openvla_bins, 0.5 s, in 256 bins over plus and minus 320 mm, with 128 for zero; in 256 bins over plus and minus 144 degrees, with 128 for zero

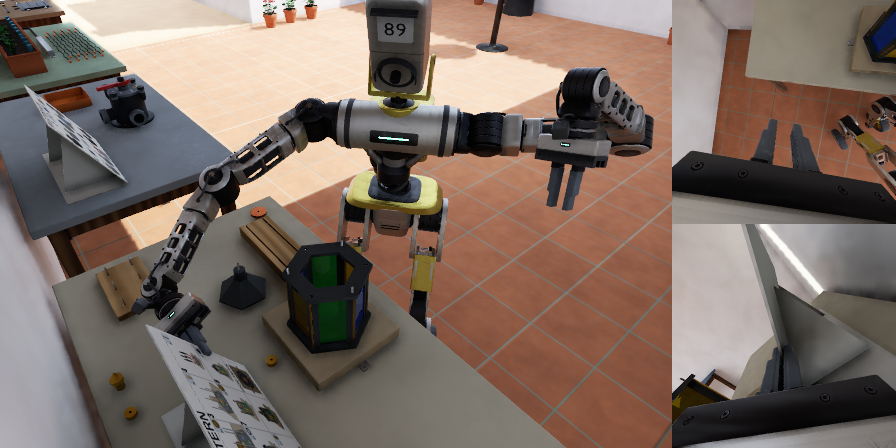R -264 254 874, 64 51 -57, -68 73 -10, 3. L 421 -41 829, -7 96 27, -54 -27 80, 20. Base. Camera 873, -1 -79 -62

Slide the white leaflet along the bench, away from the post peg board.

128 128 128 128 128 128 83 128 128 128 128 128 128 47 128 128 128
